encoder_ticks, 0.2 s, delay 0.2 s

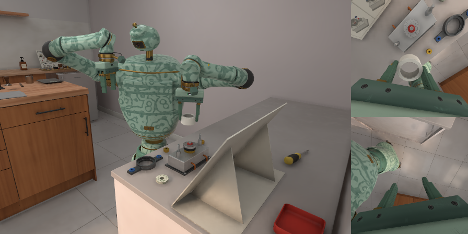R joints 135 38 -87 117 -98 121 141, 386 -131 249, -1 0 -100, 99 -17 -1, 65. L joints 114 53 -84 114 147 -126 105, 462 235 156, -1 -1 -100, -4 -100 1, 58. Torso joints 225. Base. Camera 1312 250 447, -94 -8 -32, -9 100 2
3583,2475,1059,3381,929,3427,3648,65,3346,2650,1094,3345,3721,620,3240,58,225,0,0,2048

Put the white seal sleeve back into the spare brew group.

3584,2475,1060,3381,930,3428,3648,65,3290,2557,1128,3120,3659,583,3124,52,224,0,0,2048
